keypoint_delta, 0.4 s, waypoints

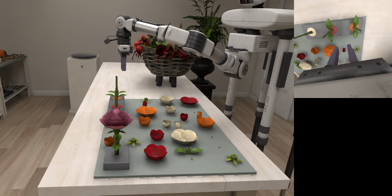R -114 246 1158, -1 100 0, -22 0 98, 28. Base. Camera 1381, 1 33 94, 100 -4 0

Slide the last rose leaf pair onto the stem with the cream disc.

R579514378499500501502500501 B500500500
